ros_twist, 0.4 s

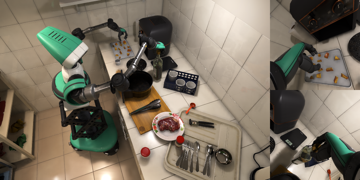R 687 -84 290, 12 4 -99, 96 25 13, 19, tips 15 29 124, 22 62 126, 4 63 125, -12 56 122, -28 58 109. L 550 392 168, -1 0 -100, -95 -30 1, 40, tips 15 -19 124, 24 -74 125, 7 -74 125, -10 -40 66, -22 -39 60. Base. Camera 171 -998 1123, 20 60 -77, 93 -36 -4

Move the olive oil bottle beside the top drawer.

right_twist: {linear: {x: 0.005, y: -0.011, z: -0.064}, angular: {x: 0.00, y: 0.00, z: 0.00}}
right_gripper: {position: 0.004}
right_thumb: {thumb_x: 0.000, thumb_y: 0.000, thumb_z: 0.000}
right_index: {index_x: 0.000, index_y: 0.000, index_z: 0.000}
right_middle: {middle_x: 0.000, middle_y: 0.000, middle_z: 0.000}
right_ring: {ring_x: 0.000, ring_y: 0.000, ring_z: 0.000}
right_little: {little_x: 0.000, little_y: 0.000, little_z: 0.000}
left_twist: {linear: {x: 0.000, y: 0.000, z: 0.000}, angular: {x: 0.00, y: 0.00, z: 0.00}}
left_gripper: {position: 0.040}
left_thumb: {thumb_x: 0.000, thumb_y: 0.000, thumb_z: 0.000}
left_index: {index_x: 0.000, index_y: 0.000, index_z: 0.000}
left_middle: {middle_x: 0.000, middle_y: 0.000, middle_z: 0.000}
left_ring: {ring_x: 0.000, ring_y: 0.000, ring_z: 0.000}
left_little: {little_x: 0.000, little_y: 0.000, little_z: 0.000}
cmd_vel: {linear: {x: 0.000, y: 0.000}, angular: {z: 0.000}}
